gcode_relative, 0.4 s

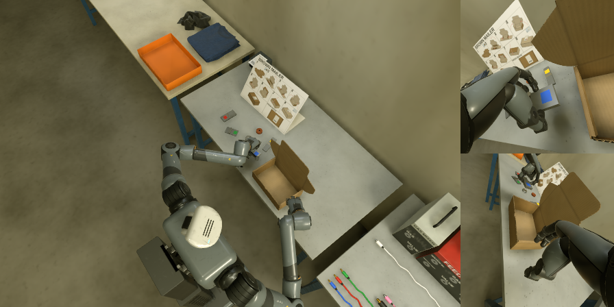R 496 -72 971, 1 0 -100, 62 79 0, 62, tips 17 7 124, 27 86 125, 6 86 125, -16 86 121. L 575 320 928, 0 0 -100, -92 -40 0, 26, tips 16 -15 110, 26 -69 109, 6 -45 64, -14 -43 57. Base. Camera 24 -288 2438, 26 39 -88, 80 -59 -3

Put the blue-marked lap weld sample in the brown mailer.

T2 G91 G1 X4.7 Y-48.6 Z-6.0 A-0.1 B-0.4 C-27.4 S10.7
